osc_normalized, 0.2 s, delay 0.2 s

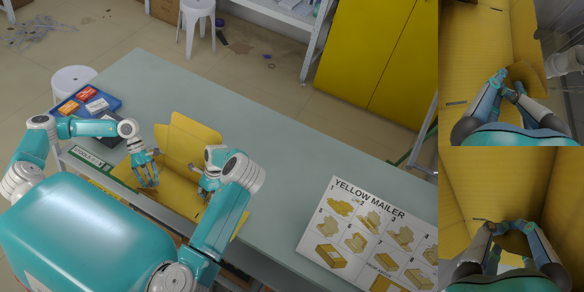R 472 -85 825, -14 -1 -99, 71 -69 -10, 1, tips 0 -6 122, 7 0 123, 0 8 122, -7 0 122. L 393 111 849, -27 -65 -71, -57 -49 66, 0, tips 0 -20 113, 17 0 130, 0 -24 131, -17 0 130. Base. Camera -315 -502 2072, 61 31 -73, 53 -84 9

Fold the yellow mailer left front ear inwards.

[0.000, 0.000, 0.000, 0.000, 0.000, 0.000, 1.00, 0.000, 0.000, 0.000, 0.000, 0.000, 0.000, 0.000, 0.000, 0.000, 0.000, 0.000, 0.000, -0.004, -0.002, 0.004, -0.005, 0.010, 0.000, 1.00, 0.000, -0.004, -0.006, 0.000, 0.000, 0.000, 0.000, 0.000, 0.000, 0.000, 0.000, 0.000, 0.000, 0.000, 0.000]
